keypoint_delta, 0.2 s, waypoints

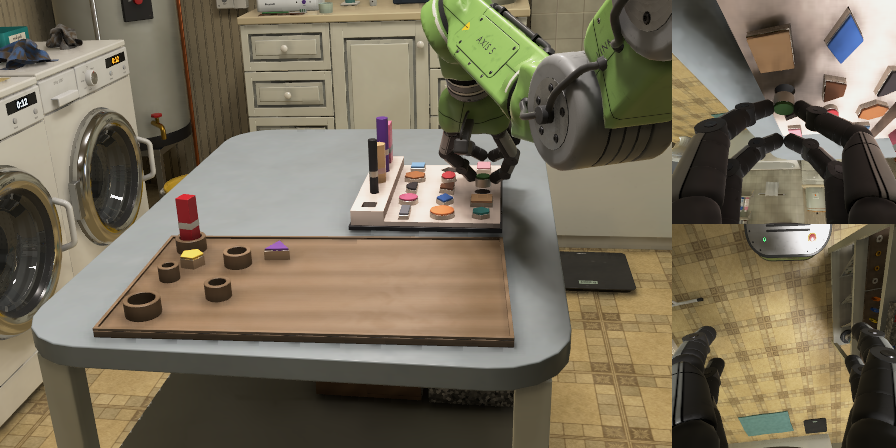R 554 274 768, 0 100 0, -94 0 34, 126, tips 18 -74 147, 18 74 147, -18 74 147, -18 -74 147. L 188 351 1086, 20 85 49, -92 0 38, 16, tips 19 15 147, 18 -17 147, -18 -8 144, -18 8 144. Base. Camera 401, -2 37 93, 100 5 0

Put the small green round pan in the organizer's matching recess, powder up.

R500500500 L501500503510504489483504500t500495498i500508497m500500500r500499499 B500500500
